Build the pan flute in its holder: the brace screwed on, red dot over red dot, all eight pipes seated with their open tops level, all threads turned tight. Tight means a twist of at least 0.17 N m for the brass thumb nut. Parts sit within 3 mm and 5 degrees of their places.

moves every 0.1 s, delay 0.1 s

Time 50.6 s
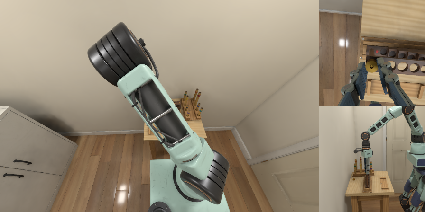C551 R478647375500600500593500537022e480528303

hold
hold
hold
R500500500500502500500
R500500500500503500500
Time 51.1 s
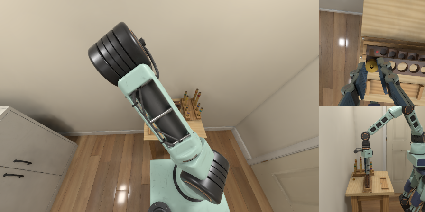C551 R478647375500600500592500540022e480528303

hold
R500500500500502500500
hold
hold
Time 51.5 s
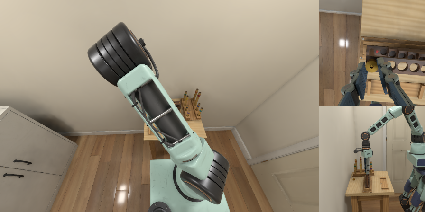C551 R478647375500600500593500538022e480528303

R500500500500501500518
hold
hold
hold
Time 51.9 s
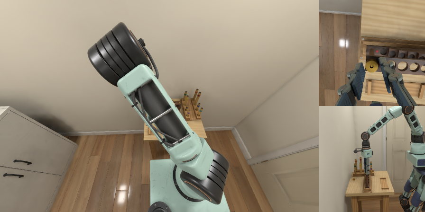C551 R478647375500600500593500537041e480528303

hold
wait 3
R500490500500496500500
R501480501500491500500
R505476503500477500500
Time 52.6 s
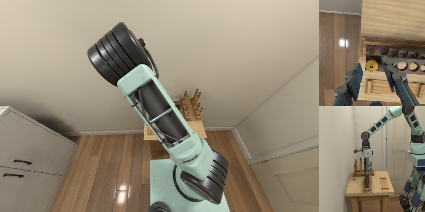C551 R478644375500600500591500541040e481526301

R510479506500463499500
R516488511500454499500
R518496513499450499500
R519502514499448500500
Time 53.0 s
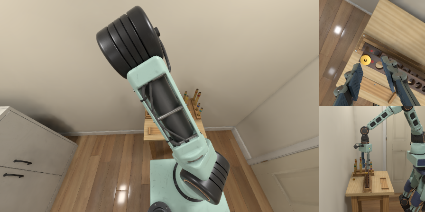C551 R483637379500600500555500584040e490522305

R518506512499448500500
R516507511500448500500
R514508510500448500500
R514508510500448499500
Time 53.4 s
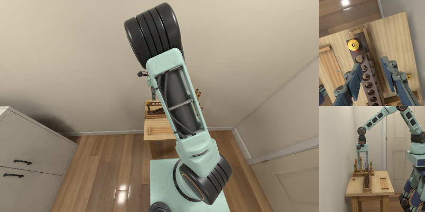C551 R490640384500600500479500598040e499522312

R514509510500447499500
R513509509500448500500
R514510509500448500500
R513510509500449500500
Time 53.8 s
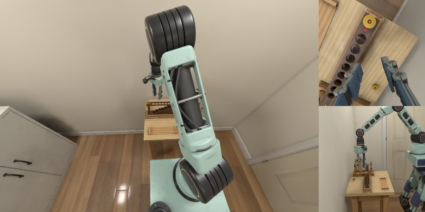C551 R496644388500600500416500554040e507523318

R513510509500449499500
R513510509500448499500
R513511509499448500500
R514512509499449500500
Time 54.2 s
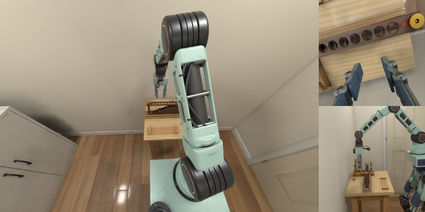C551 R502648392500600500403500478040e516526324

R514512509500449500500
R514512510500449500500
R516514511500449499500
R517517513500449499500
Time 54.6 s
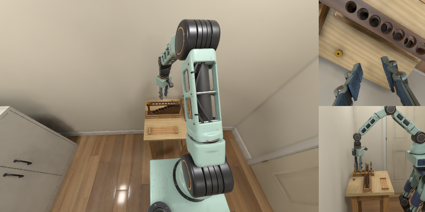C551 R508653396500600500446500416040e526531330

R520520514500452500500
R525526517500468500500
R529530519500485500500
R529532519
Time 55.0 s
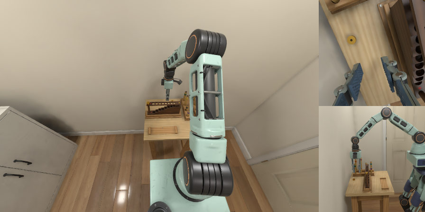C551 R517663403500600499501499400040e535542337

R526531518501499500500
R518525513
R512519508
R506510504
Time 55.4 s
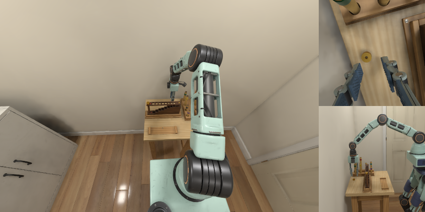C551 R527676410500600500504500400040e539552342

hold
hold
hold
R499507502
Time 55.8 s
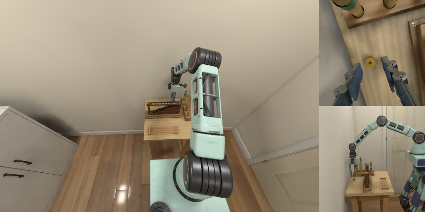C551 R528677411500600500504500400040e539553343

R498515503
R499518502
R500515501
R500509501
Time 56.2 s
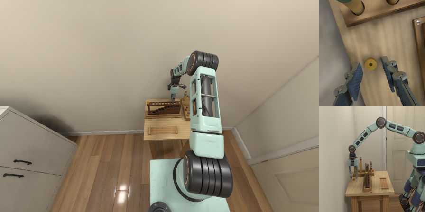C551 R528683411500600500504500400040e539558345

hold
hold
R500499499500500500477
hold
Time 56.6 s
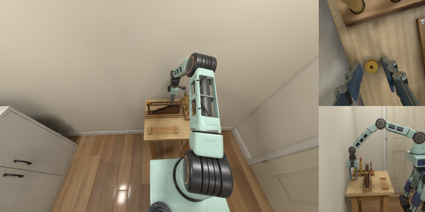C551 R528685412500600500504500400040e539558345

hold
hold
hold
hold
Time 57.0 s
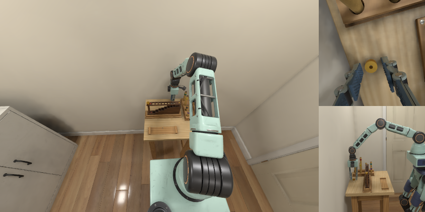C551 R528684411500600500504500400031e539558345

hold
hold
hold
R500500500500500500493
hold
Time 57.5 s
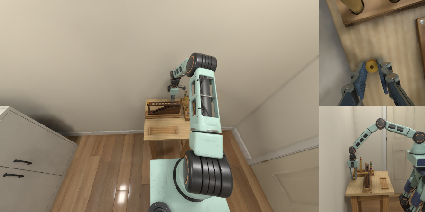C551 R528684411500600500504500400023e539558345

hold
hold
hold
R500489500500496500500
R500476499500492500500
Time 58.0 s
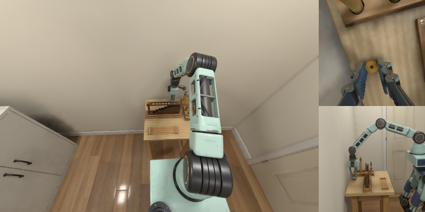C552 R528683411500600500506500400023e539557344

R502462495500483500500
R502455491499473500500
R503452484499466500500
R505453478499461500500e514462474
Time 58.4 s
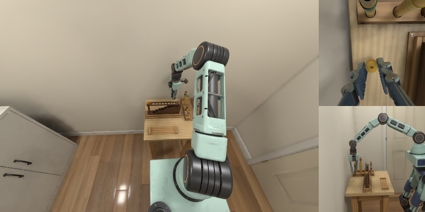C551 R528664407500600501542500409023e544544337

R506455471499457500500
R507460466499457500500
R508466462499458500500
R508470459499460500500
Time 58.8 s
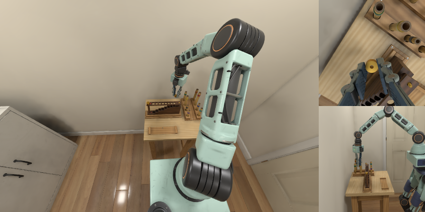C551 R532646393500600501588501453023e551527322

R508477459498467500500
R508485462498474500500
R506494471499483500500
R503501481499490500500
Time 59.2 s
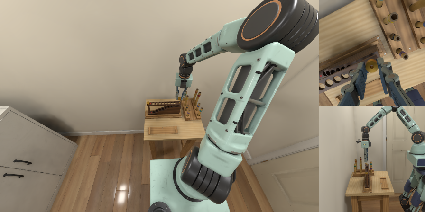C551 R535639377500600501600500492023e555517309

R501503491499495500500
hold
hold
hold
R500501502
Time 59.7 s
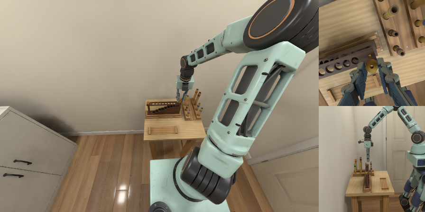C551 R535640375500600500600500496023e556517308

R500502504
R500503504
R500504504
R499504503
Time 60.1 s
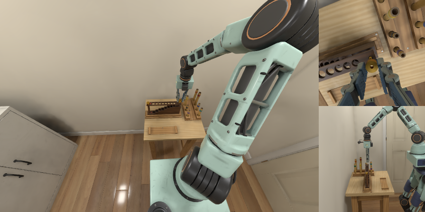C551 R535641376500600500600500496023e556518310

R499504503
R500504502
R500505502
R500505501
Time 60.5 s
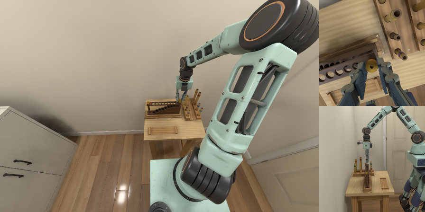C551 R535643377500600500600500496023e556519312

R500505500
R500505500
R500505500
R500505500
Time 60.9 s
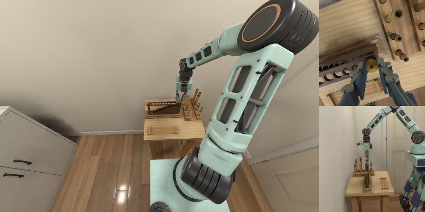C551 R535645378500600500600500496023e556520313

R500504500
R500500500
hold
hold
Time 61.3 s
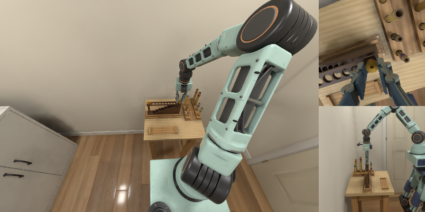C551 R535646377500600500600500496023e556520313

hold
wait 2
R500500500500503500500
R500500500500519500500
R500500500500537500500
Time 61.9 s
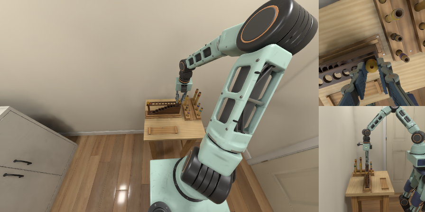C551 R535646378500600500600500491023e555520313

R500500500500545500500
R500500500500546500500
R501500500500545500500
R501500500500546500500
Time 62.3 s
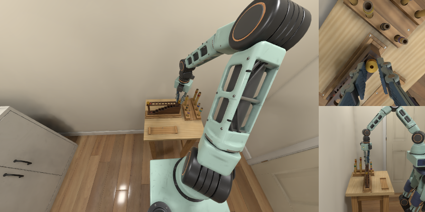C551 R535646377500600500573500431023e549518313

R501500500501545500500
R501500500501545500500
R500500500500546500500
R500500500500546500500
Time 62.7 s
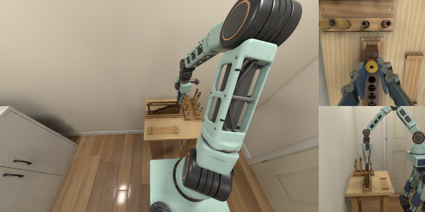C551 R535646378500600500513500401023e543517313

R500500500500546500500
R500500499500545500500
R500500500500545500500
R500500500500546500500
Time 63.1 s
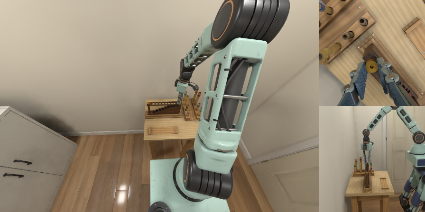C551 R535646378500600500446500416023e537516314

R500500500500545500500
R500500499501546500500
R500499499501546500500
R500499500500545500500
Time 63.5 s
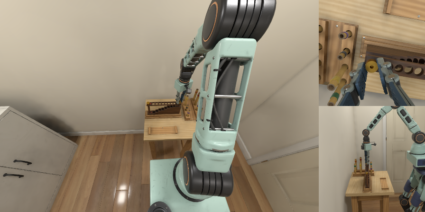C551 R535646377500600500405500469023e532516313

R500500500500546500500
R500500500500546500500
R499499500500545500500
R499499500500545500500
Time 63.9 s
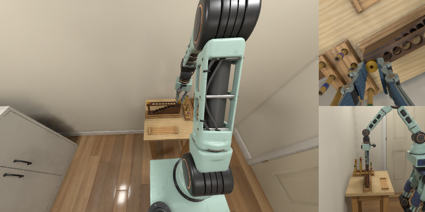C551 R535646378500600500407500538023e526517314

R500500500500545500500
R500500500500546500500
R500500500500546500500
R499499500500545500500
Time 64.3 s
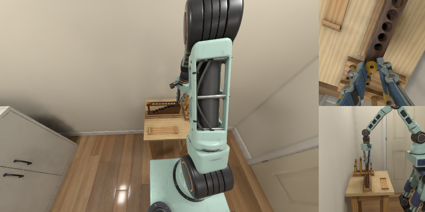C551 R535646378499600500452500588023e520518314

R499499499500545500500
R500500500501545500500
R500500500501546500500
R500500500500545500500
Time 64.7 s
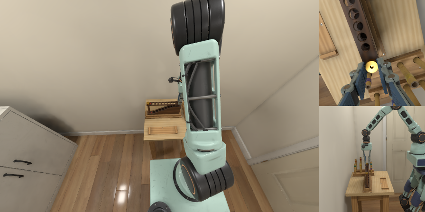C551 R535646378499600500520500598023e514519315

R500500500500545500500
R500499500500546500500
R500499500501545500500
R500500500501546500500
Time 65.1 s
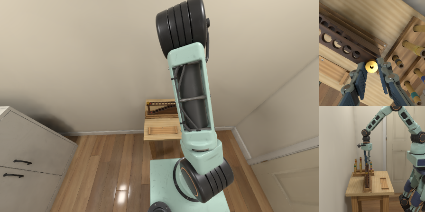C551 R535646378499600500578501563023e508521315

R500500499500545500500
R500500499500544500500
R500499500500537499500
R500499500500527499500
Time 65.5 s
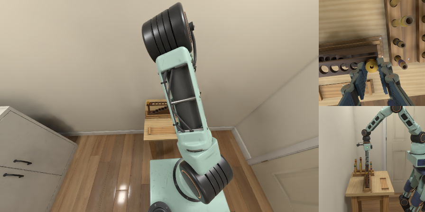C551 R535647377499600500600501502023e501524316

R500500500500515500500
R500500500500505500500
hold
hold
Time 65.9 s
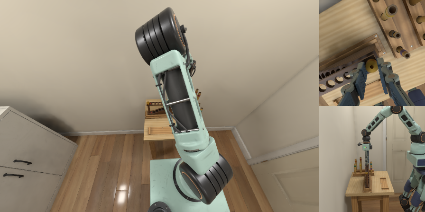C551 R535647378500600500598500482023e500525316

R500500500500500500511
hold
hold
hold
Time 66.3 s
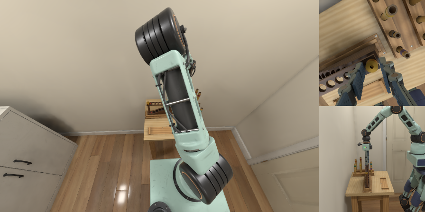C551 R535647378500600500598500482034e500525316

R500500500500487500500
R500500500500463499500
R501500500500447499500
R500500500499442500500
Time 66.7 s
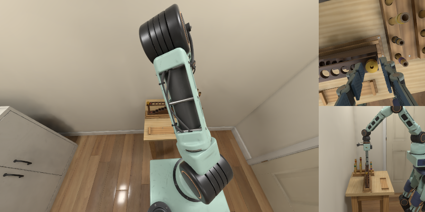C551 R535647378500600500596500529034e504522315

R500500500499442500500
R500500500500442500500
R500500500500442500500
R500499500499443499500
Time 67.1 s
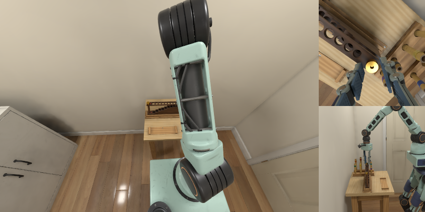C551 R535647378500600500538500592034e513519315

R500500500499442499500
R500500500499442500500
R500500500499442500500
R500500500500441500500
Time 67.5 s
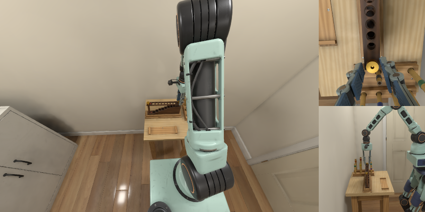C551 R535647378501600500454500589034e521517314

R500500500500442500500
R501500500499443500500
R500500500499443500500
R500500500499442500500
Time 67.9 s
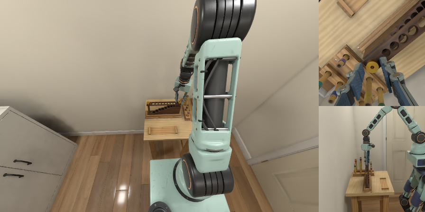C551 R535646378500600500402500520034e529516314

R500500500500443500500
R500500500500442500500
R500500500499442499500
R500500500499442499500
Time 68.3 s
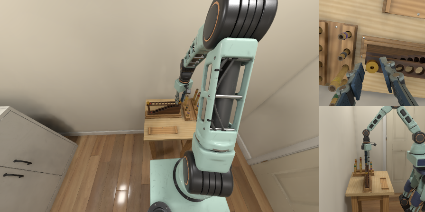C551 R535646378500600500422500438034e536516314

R500500500500442500500
R500500500500442500500
R500500499499443500500
R499500500499442500500
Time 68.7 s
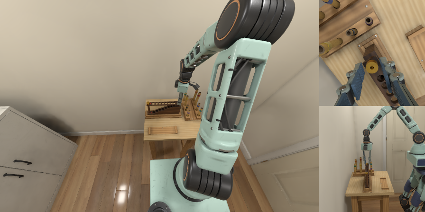C551 R535646377500600500499500400034e544517313

R500500500500443500500
R500500500500442500500
R500500500500443500500
R500500500500442500500
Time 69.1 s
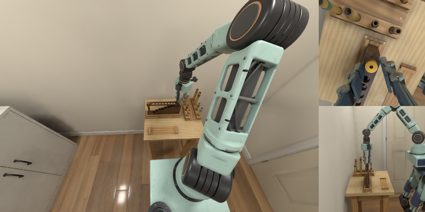C551 R535646378500600500576500435034e552519313

R500500500500447499500
R500501500500456499500
R500501500500470500481
R500500500500487500500
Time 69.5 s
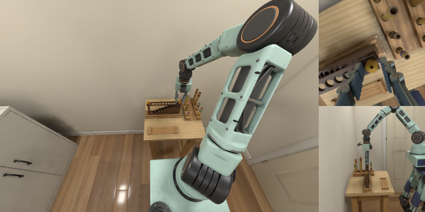C551 R535646378500600500600500495033e558521313

hold
hold
hold
hold
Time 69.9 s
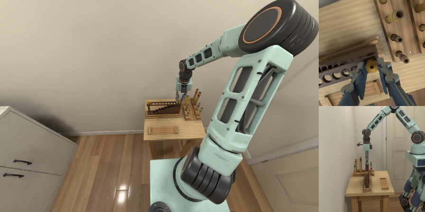C551 R535646378501600500600499497023e558521313

R500500500500513501500
R500500500500537501490
R500500500500553500500
R500500500500557500500
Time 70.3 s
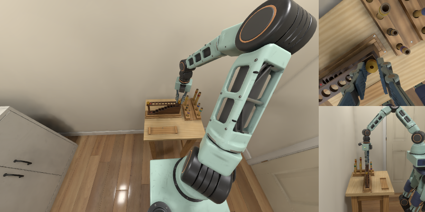C551 R535646378500600500588500452023e554520313

R500500500500558500500
R500500500500557500500
R500500500501557500500
R500500500501558500500
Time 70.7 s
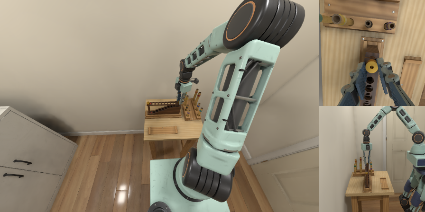C551 R535646378500600500519500402023e545518313

R500500500501558500500
R500500500501557500500
R500500500501557500500
R500500500501557500500
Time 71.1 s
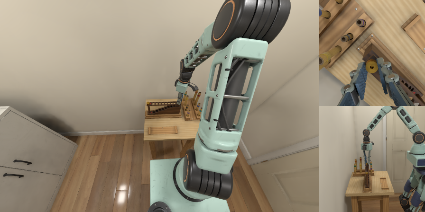C551 R535646377500600500437500422023e538517314

R500500500501559500500
R500500500500558500500
R500500500500558500500
R500500500501558500500
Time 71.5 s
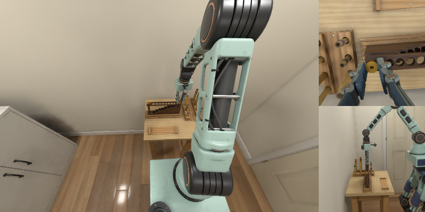C551 R535646377500600500400500500023e531516314

R500500500501558500500
R500500500500558500500
R500500500500558500500
R500500500501558500500
